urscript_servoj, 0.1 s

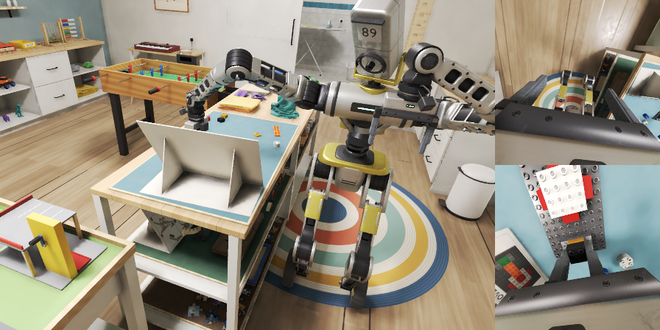R joints 126 42 108 91 57 51 -21, 133 -651 70, 0 0 -100, -99 10 0, 30. L joints 107 21 -70 91 -72 115 -104, 398 67 347, 0 0 -100, 0 -100 0, 110. Torso joints 353. Base. Camera 1193 -65 667, -82 -27 -50, -34 94 5
servoj([2.1913, 0.7379, 1.8862, 1.5856, 0.9967, 0.8828, -0.3642]) # right
rq_move(184) # right
servoj([1.8716, 0.3737, -1.2199, 1.5860, -1.2529, 2.0100, -1.8071]) # left
rq_move(0) # left
set_torso([0.353])
set_base([0.000, 0.000, 0.0000])

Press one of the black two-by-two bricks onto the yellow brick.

rq_move(150) # right
set_base([0.000, 0.000, 0.0001])
